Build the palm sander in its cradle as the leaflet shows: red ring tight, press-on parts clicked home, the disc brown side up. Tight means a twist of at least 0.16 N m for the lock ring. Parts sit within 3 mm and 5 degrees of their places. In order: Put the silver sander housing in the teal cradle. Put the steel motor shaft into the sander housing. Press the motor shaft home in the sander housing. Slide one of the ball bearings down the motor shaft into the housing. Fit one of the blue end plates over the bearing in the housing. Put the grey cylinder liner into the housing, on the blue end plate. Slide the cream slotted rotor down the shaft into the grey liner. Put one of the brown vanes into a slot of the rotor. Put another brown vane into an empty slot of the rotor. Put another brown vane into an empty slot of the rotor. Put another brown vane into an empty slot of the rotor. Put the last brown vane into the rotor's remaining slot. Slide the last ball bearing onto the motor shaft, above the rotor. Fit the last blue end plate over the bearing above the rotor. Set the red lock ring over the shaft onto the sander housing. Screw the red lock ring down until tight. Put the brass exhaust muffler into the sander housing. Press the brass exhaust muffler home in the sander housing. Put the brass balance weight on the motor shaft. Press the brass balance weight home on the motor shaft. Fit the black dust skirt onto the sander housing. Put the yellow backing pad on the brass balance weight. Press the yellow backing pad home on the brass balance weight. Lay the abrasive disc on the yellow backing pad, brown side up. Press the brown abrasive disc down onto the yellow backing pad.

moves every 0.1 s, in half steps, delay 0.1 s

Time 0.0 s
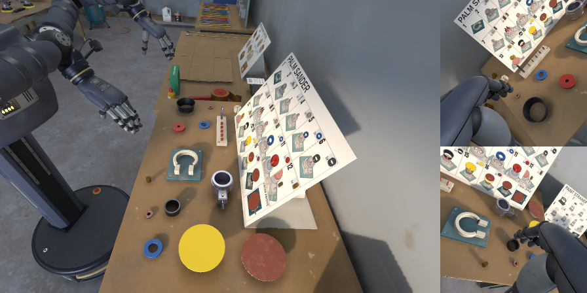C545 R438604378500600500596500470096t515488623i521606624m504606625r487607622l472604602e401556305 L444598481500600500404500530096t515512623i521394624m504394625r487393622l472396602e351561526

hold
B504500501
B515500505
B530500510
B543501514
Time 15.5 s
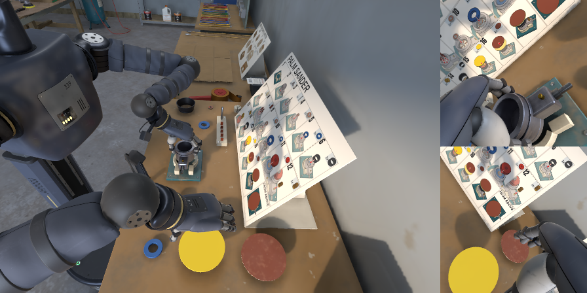C545 R502616306500600500589500545096t515488623i521606624m504606625r487607622l472604602e413577253 L481646391503599510400504497061t515491624i524414625m505414626r490457556l478458551e479602462

hold
hold
L500502500e502490498
L500506498e504486499
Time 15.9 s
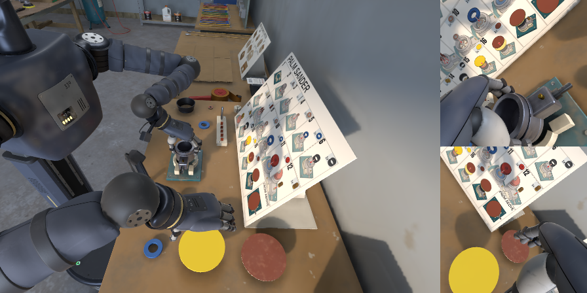C545 R502616306500600500589500545096t515488623i521606624m504606625r487607622l472604602e413577253 L482647391503599510400504497061t515491624i524414625m505414626r490457556l478458551e479601462

L500518498e506482497
L498526500e506482497
L498526500e504488497
L500518500e502492498
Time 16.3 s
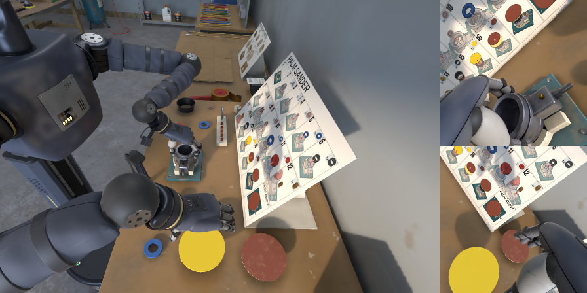C545 R502616306500600500589500545096t515488623i521606624m504606625r487607622l472604602e413577253 L481652391504599510400504497061t515491624i524414625m505414626r490457556l478458551e480598461

L500510500e502494498
Li496525496m501524493
hold
hold
Lt502467494i498519498m501518496
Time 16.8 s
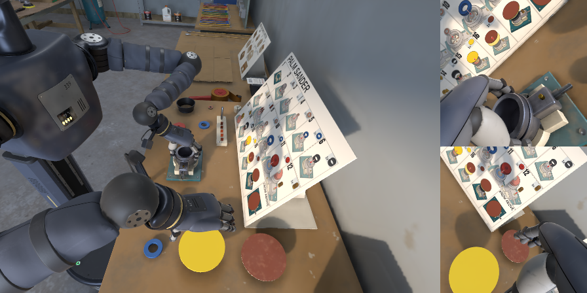C545 R502616306500600500589500545096t515488623i521606624m504606625r487607622l472604602e413577253 L482653391503599510400504497062t515491624i524415625m506414625r490457556l478458551e481597461

L498500500500500500500t501488499i499506500m500506499
Lt500501500i500499500m500499500
L498496500t500502500i500498500m500498500
L498482502t500503500i500497500m500497500
L500464502t500503500i500496500m500496500e506462499
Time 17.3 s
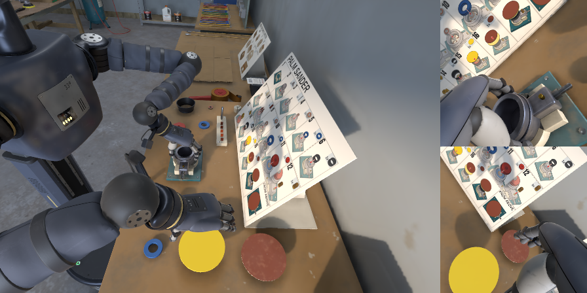C545 R502616306500600500589500545096t515488623i521606624m504606625r487607622l472604602e413577253 L481652391503599510400503497069t515495624i524411625m506411625r490457556l478458551e481597461

L500442500t500512500i500489500m500488500r500500503l501501504e509434494
L500432498t500512500i500487500m500486500r500501504l500501503e509416490
Re498500500 L500442500t500507500i500494500m500493500r500502507l501502506e505420495
L500460500t499500500i500502500m500502500r500501504l500501503e502436500
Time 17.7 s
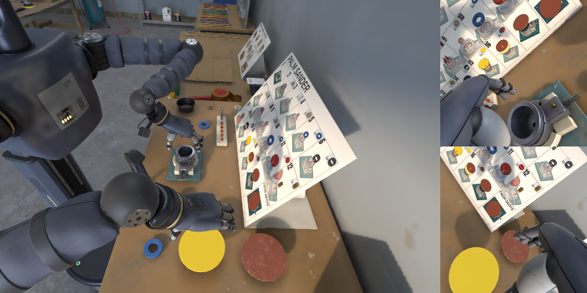C545 R501616306500600500589500545096t515488623i521606624m504606625r487607622l472604602e413576253 L482639391504599510400504497094t515507624i524398625m506398625r490459560l478460554e482581460

Re500504500 L500478500t500497500r500499504e500464498
Lt500498500r500500502l500500502
Lr500500502
L500498500
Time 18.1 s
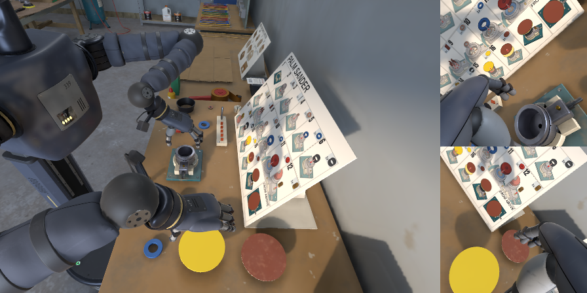C545 R502616306500600500589500545096t515488623i521606624m504606625r487607622l472604602e413577253 L481637391503599510400504497086t515504624i524403625m506402626r490459564l478461558e482576460

L500496502t500495500i500505500m501504500r500501502l501500502
L501482504t500487500i500512500m501512500e496474503
L506468509t500487500i500512500e492452512
L522466533498500500500t500488500i500512500m500512500e478458552
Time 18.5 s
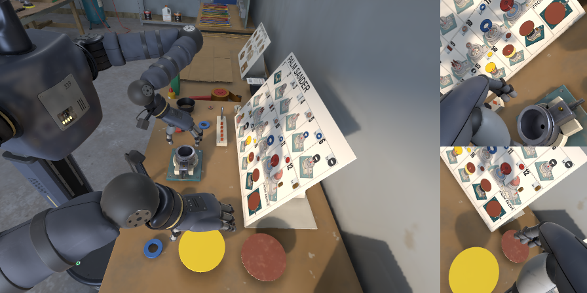C545 R502616306500600500589500545096t515488623i521606624m504606625r487607622l472604602e413577253 L482633392503599510400504497066t515494624i524413625m507412626r490460566l479461559e481571461

L541474564498502502500t500488500i500512500m500512500
L556488592496502503500t500489500i500512500m500512500
L567498609494502501500t500490500i500512500m500512500
L566504615494502501500t500491500i500511500m500512500
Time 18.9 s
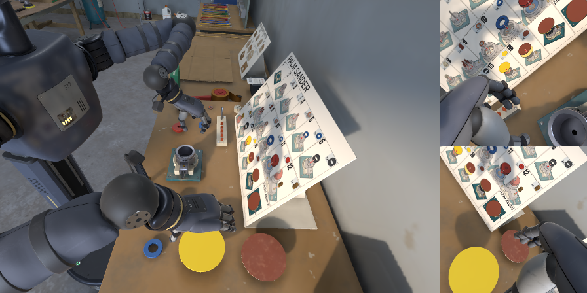C545 R502616306500600500589500545096t515488623i521606624m504606625r487607622l472604602e413577253 L493630409502600507400502498039t515481624i524427625m507426626r490460566l479461559e469571486

L562504615496502501500t500491500i500505500m500506500
L558504616496502501500t500497500i500504500m500505500
L554504619496502501500t500497500
L549504622494502501500t500498499i499503499m500503499
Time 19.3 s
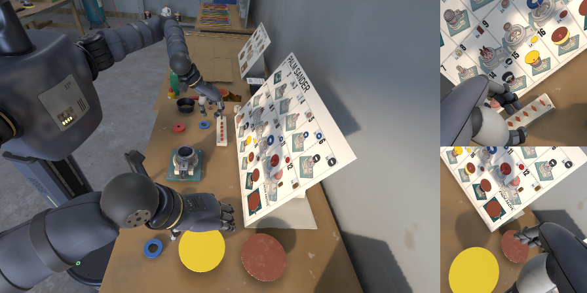C545 R501616306500600500589500545096t515488623i521606624m504606625r487607622l472604602e413577253 L506631434501600504400501500025t515474624i524434626m507434626r490460566l479461559e448577507

L543506623494504501500t501487497i499507498m499507497r500500498l500500498
L536508609t500497499i500502499m500502499r499500500l500501500
L529512588498502500500t501491498i500504499m500504499r500500498l500500499
L519522552t499505502i501496502m500496502r500500501l500500501
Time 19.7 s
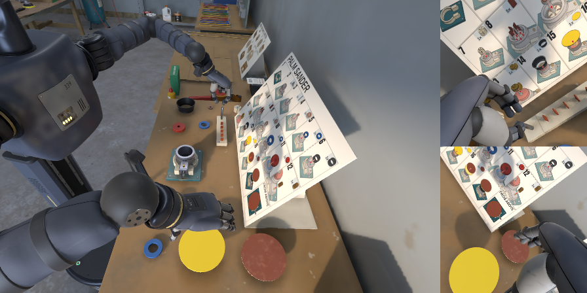C545 R501616306500600500589500545096t515488623i521606624m504606625r487607622l472604602e413577253 L514633458500600500400500502014t516467623i523438624m506438624r490460565l479461559e433581516

L508530521i500496501
L501520506i500496501m500496501
L500506500
hold
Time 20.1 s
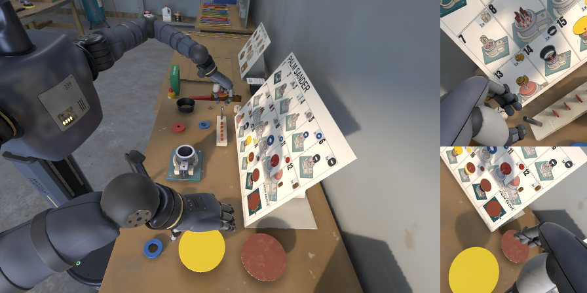C545 R502616306500600500589500545096t515488623i521606624m504606625r487607622l472604602e413577253 L515637461500600500400500502021t515471625i524435625m506435625r490460566l479461559e431581516

hold
L500500500
hold
L502504498
L503512495
L503524495
